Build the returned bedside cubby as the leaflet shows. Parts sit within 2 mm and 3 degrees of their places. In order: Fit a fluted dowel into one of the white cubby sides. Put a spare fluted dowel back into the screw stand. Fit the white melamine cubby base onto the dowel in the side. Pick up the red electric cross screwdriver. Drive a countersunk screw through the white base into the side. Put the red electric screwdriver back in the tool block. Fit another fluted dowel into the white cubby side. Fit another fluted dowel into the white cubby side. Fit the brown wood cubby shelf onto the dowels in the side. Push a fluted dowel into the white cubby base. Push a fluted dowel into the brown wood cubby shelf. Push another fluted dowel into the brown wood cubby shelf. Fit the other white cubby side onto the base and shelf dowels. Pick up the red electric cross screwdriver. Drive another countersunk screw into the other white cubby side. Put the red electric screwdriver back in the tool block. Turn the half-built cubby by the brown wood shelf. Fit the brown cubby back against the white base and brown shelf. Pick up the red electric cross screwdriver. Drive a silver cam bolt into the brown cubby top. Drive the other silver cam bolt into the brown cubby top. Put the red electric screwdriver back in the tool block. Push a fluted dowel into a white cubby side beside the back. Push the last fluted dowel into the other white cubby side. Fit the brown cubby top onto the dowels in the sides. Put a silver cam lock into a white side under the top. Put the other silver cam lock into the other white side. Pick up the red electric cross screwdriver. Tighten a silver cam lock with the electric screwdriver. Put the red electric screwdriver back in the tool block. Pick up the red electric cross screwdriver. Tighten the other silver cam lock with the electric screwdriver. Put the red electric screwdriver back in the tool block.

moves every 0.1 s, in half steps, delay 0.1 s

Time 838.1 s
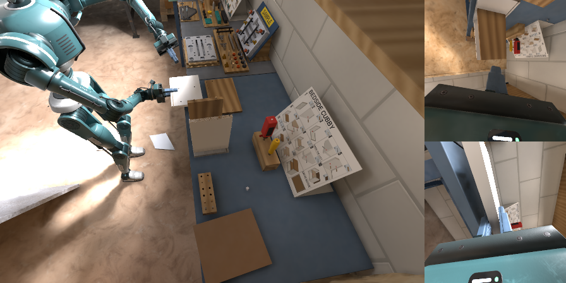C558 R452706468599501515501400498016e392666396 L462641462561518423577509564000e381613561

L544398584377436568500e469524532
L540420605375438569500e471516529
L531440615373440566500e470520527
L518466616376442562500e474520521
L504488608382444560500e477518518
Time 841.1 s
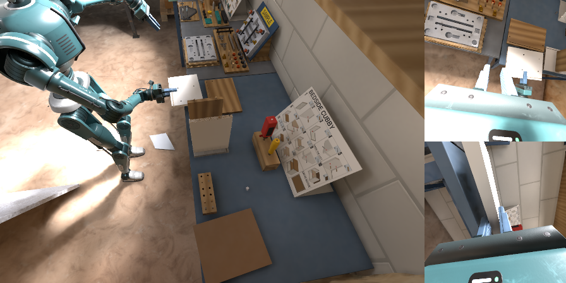C558 R450704467596501527501400498016e394663389 L430644518555584495511487401038e359627577

R478462489499458498500 L489522489449516507500
R476458488499456498500 L487520490445516509500
R474458489500454496500 L487518490445516509500
R472458490501454497500e514438438 L488518492445516509500
R471458488501454497500e512436444 L488516492444518510500
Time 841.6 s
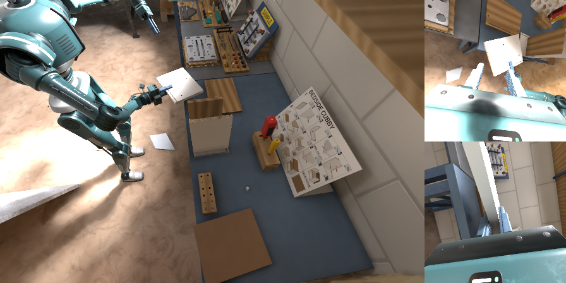C558 R444694465579500562501400499016e399648368 L427649516545575452501446416050e342630583

R471458488501456497500e508438450 L488514492443518508500
R473460485501456497500 L488514492445516507500
R473458485502454499500 L487514494445516509500
R473458485502454499500 L487512494445518509500
R473458485502456499500e498454473 L485510495444518510500
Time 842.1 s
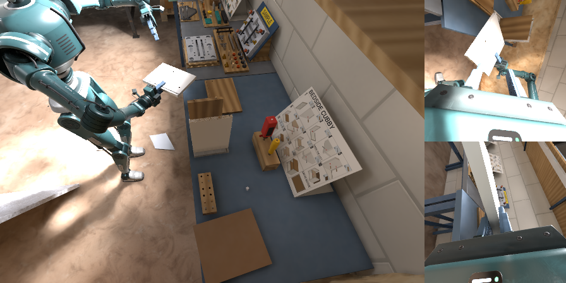C558 R436683461544500590500400500016e401630357 L424653515530542415496411454050e336640581

R472458483501456497500e495462476 L487510494445516509500
R471458481501456497500e501460487 L489508487454514508500
R471456481502456499500e507456497 L494506479462512507500
R474460482503458501500 L501504459475508503500
R477466485503464501500 L505504442487504501500
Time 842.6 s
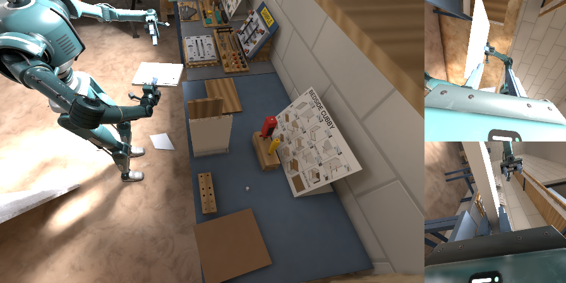C558 R427673457502501600499400501016e402618354 L422655511516503401500400497050e339654573

R483476490503476501500 L505502438496502501500
R491482493503486501500 L506500444
R497490497504492499500 L506500461500500500500
L503500480
L501500493
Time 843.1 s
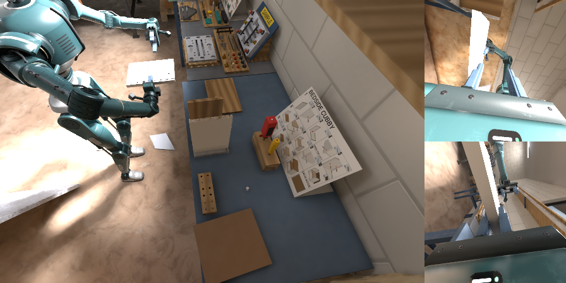C558 R424669454484501599498400501016e404614356 L424656497515500401500400500050e342658568

R499496503503502503500
hold
R500496500
hold
hold
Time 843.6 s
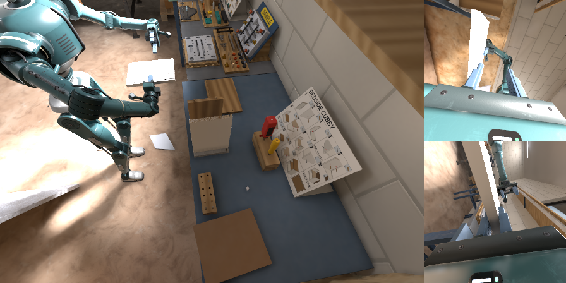C558 R424668455485500599499400500016e404614356 L424656497515500401500400500050e342658568

L499506498
L500514494
L501534487
L503550481497500499500
L502556478
L503552475497500499500
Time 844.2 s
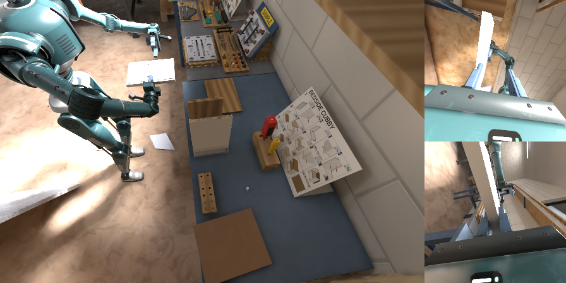C558 R424668455485500599499400500016e404614356 L424664494515499401500400501050e343662564

L505536470e510514481
L505518464
L506506455
L507500448
L508498450
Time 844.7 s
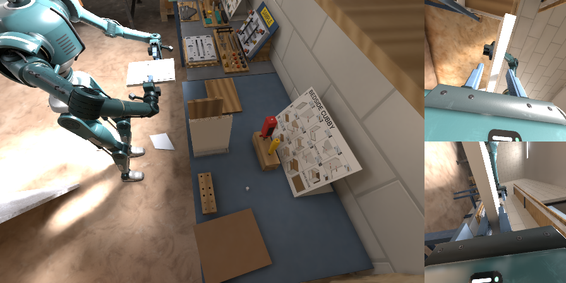C558 R424668455485500599499400500016e404614356 L426671482515498401499400502050e346666558

L505498459500500500460
L502500473500500500460
L501500487500500500460
L501500497500500500461
L500500500
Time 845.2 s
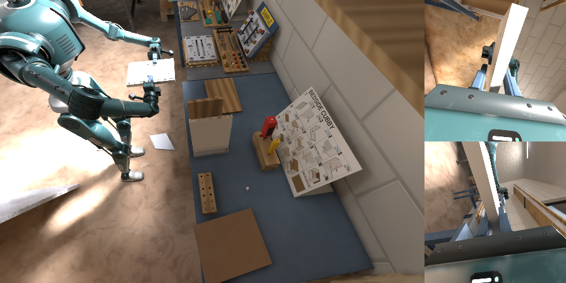C558 R424668455485500599499400500016e404614356 L427670476515498401499400502026e348668555

hold
R500496500504498500500
hold
R499498498503500501526
R501498487
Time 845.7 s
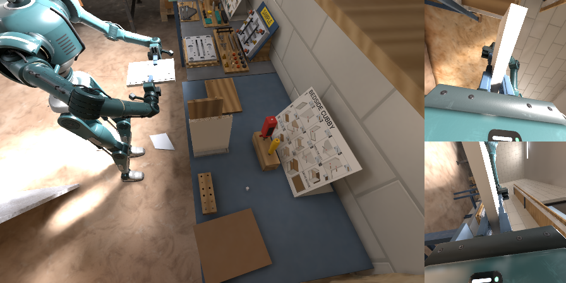C558 R424668455485500599499400500017e404614356 L427670476515498401499400502016e348668555

R503498471
R508502443500500500500
R509502425e472498462
R509502425e469506461 L500496500498500501500
R506502439e476504471
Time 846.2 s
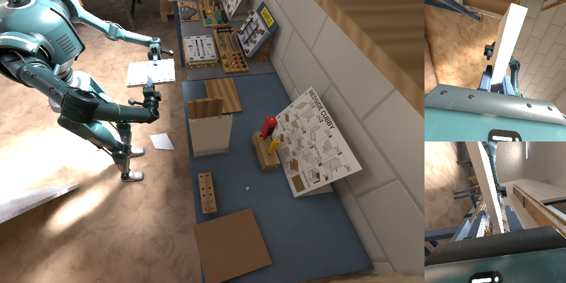C558 R427668440485500599499400500042e399613349 L427671476515499401499400501016e348667556

R503502464 L500496500
R503500486
R501500497
hold
hold
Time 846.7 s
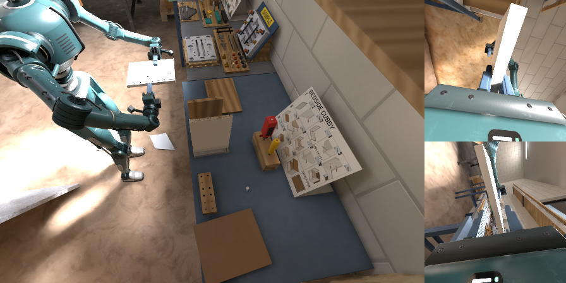C558 R427668435485500599499400500042e397613347 L427671476515499401499400501016e348667556

hold
hold
L500496500
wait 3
B500499500
B500497500
B500494500
R499500498 B500491500
B500488500
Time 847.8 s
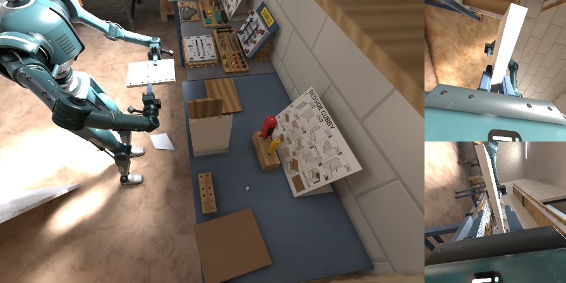C558 R428668433485500599499400500042e397613345 L427671474515499401499400501016e348667553

B500484500
B500481500
B500479500
B500477501
B500474501
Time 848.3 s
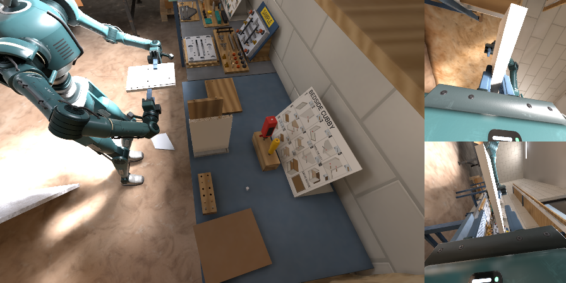C558 R429668424485500599499400500042e399613334 L428671465515499401499400501016e350667543

B500471500
B500470500
B500468500
B500466500
B500464500
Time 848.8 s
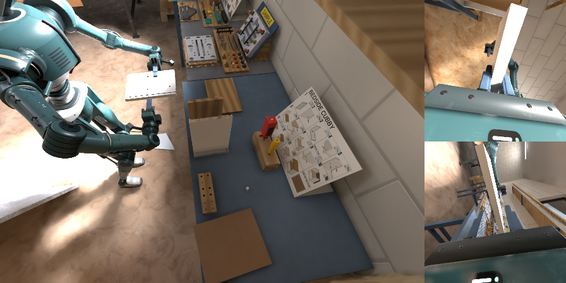C558 R431668408485500599499400500042e401613318 L431671449515499401499400501016e352667526

B500463501
B500462501
B500461500
B501461500
B501460501
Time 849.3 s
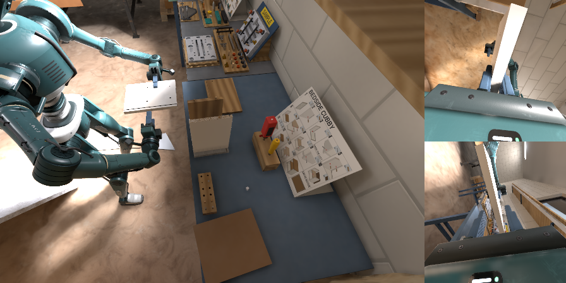C558 R435668385485500599499400500042e405613297 L434670426515499401499400501016e355667506

B500461501
B500461500
L497496499 B500462500
B500462500
B500463500
